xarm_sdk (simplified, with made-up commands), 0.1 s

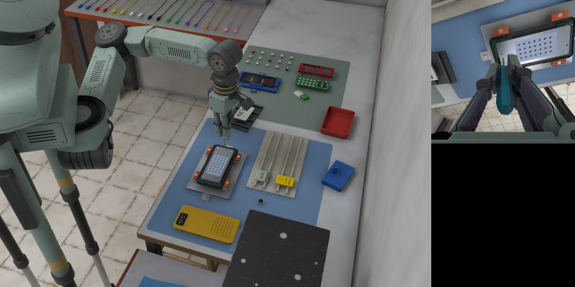R 593 114 115, 0 0 -100, -70 -72 0, 12. Base. Camera 402 -781 926, 13 72 -69, 98 -19 -1
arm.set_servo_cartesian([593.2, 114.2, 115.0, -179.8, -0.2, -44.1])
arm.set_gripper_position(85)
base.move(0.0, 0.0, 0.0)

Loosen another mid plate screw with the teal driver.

arm.set_servo_cartesian([590.7, 116.7, 115.0, -179.8, -0.2, -70.6])
arm.set_gripper_position(2)
base.move(-0.2, 0.1, 0.0)
